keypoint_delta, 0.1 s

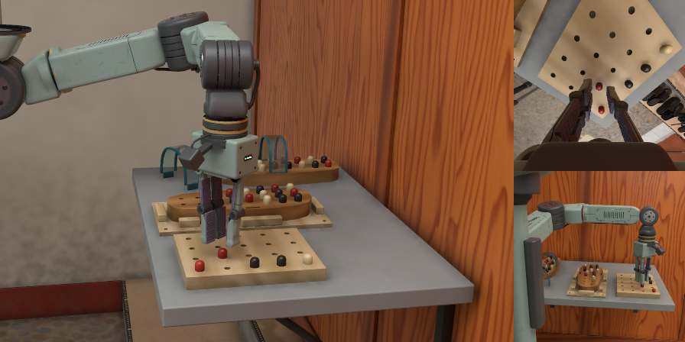R -37 403 1031, 0 100 0, 79 0 -61, 24. Camera 465, 1 29 96, 100 -3 0

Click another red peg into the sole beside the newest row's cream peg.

R500503500501500500501500500
